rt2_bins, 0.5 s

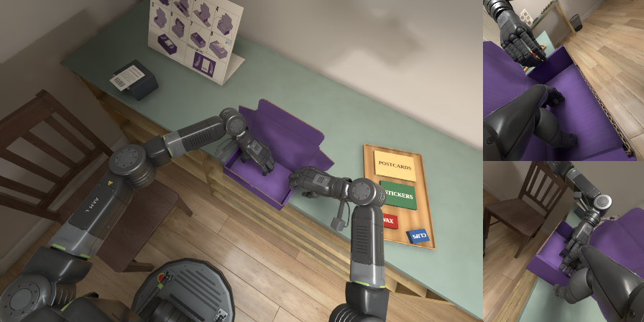R 624 -133 882, 2 13 -99, 2 99 13, 30, tips 15 24 124, 21 70 125, 4 68 124, -12 69 121, -27 72 109. L 640 41 817, 1 0 -100, -4 100 0, 73, tips 15 -4 125, 21 -92 126, 3 -92 125, -13 -94 122, -28 -94 108. Base. Camera 319 -62 1602, 37 18 -91, 54 -84 5

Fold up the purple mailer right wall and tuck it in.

0 129 128 127 128 128 128 170 128 128 128 128 128 128 129 129 129 128 128 128 128 128 128 129 128 160 128 128 128 255 131 83 116 128 159 123 128 151 125 128 143 128 128 142 130 128 128 128
